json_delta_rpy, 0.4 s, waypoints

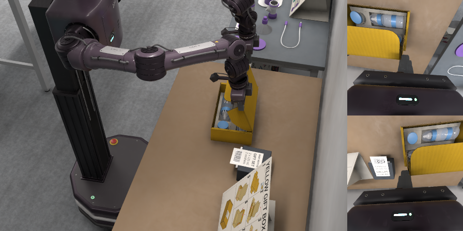R 643 -136 221, 12 2 -99, 0 100 3, 0. L 645 130 220, 12 -3 -99, -1 100 -3, 0. Base. Camera 702 -1285 1456, -18 64 -74, 98 21 -6

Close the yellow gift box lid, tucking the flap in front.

{"right": {"position": {"x": -22.0, "y": 3.4, "z": -1.0}, "rotation": {"roll": 0.5, "pitch": -2.1, "yaw": 0.4}}, "left": {"position": {"x": -22.8, "y": -4.2, "z": -0.9}, "rotation": {"roll": -0.4, "pitch": -2.1, "yaw": -0.3}}, "base": {"forward": -0.1, "left": 0.0, "turn_left": 0.0}}
